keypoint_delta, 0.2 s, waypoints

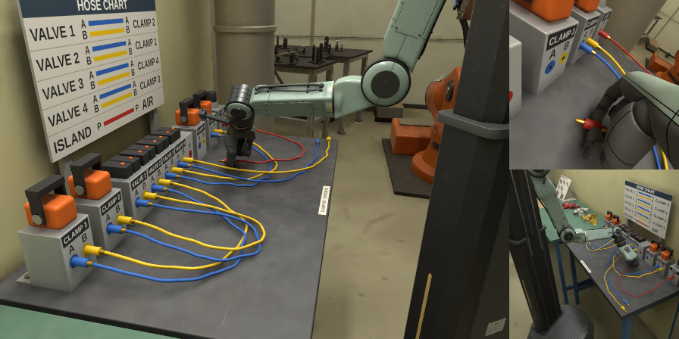R -71 456 1118, -17 98 3, 17 0 99, 0, tips 23 44 127, 26 71 129, 8 53 76, -13 51 68. Base. Camera 462, 0 39 92, 100 0 0

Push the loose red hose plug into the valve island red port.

R494457497476490467476497467t502513493i501485492m500501499r500501498 B500500500
